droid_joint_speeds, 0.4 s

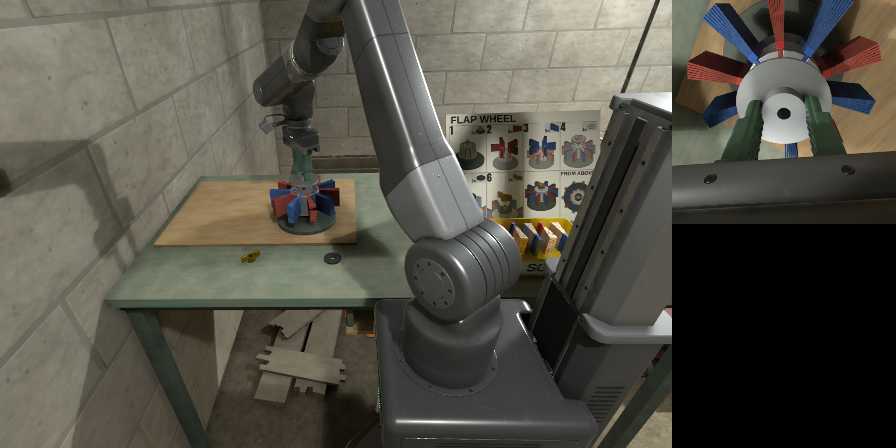R joints 53 42 74 0 64 -89, 342 -483 152, 0 0 -100, 59 -81 0, 35. Torso joints 466. Base. Camera 214 399 558, 4 -84 -54, -100 -3 -3

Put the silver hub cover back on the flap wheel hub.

[0.00, 0.08, 0.04, 0.00, -0.11, 0.00, 0.80, 0.000, 0.000, 0.000, 0.000]
